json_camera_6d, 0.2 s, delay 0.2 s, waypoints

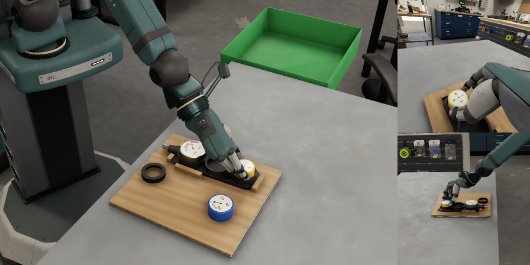R 85 68 1001, 54 61 59, 15 62 -77, 23, tips 16 20 124, 15 71 125, 6 45 63. Camera 726, 0 -78 -63
{"arm": {"position": [0.085, 0.068, 1.001], "rotation": [0.830, -0.501, -0.244, 0.146, 0.618, -0.773], "gripper": 0.023, "thumb": [0.016, 0.020, 0.124], "index": [0.015, 0.071, 0.125], "middle": [0.006, 0.045, 0.063]}}

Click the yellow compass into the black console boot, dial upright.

{"arm": {"position": [0.086, 0.068, 1.001], "rotation": [0.882, -0.470, 0.034, 0.342, 0.590, -0.732], "gripper": 0.008, "thumb": [0.015, 0.026, 0.123], "index": [0.016, 0.063, 0.124], "middle": [0.006, 0.045, 0.064]}}
